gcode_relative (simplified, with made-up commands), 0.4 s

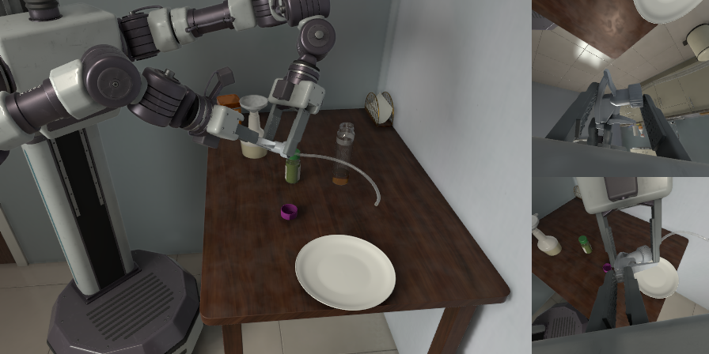R 562 146 1072, 11 79 -60, 98 2 21, 12. L 592 180 1045, 11 -60 -79, 96 -13 24, 64. Camera 1069 -340 1471, -57 59 -57, 72 70 0

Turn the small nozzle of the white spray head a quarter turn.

T1 G91 G1 X0.5 Y-0.4 Z-0.2 A0.0 B0.0 C0.0 S25.5
T2 G91 G1 X0.5 Y-0.1 Z0.7 A0.0 B0.2 C0.0 S54.7
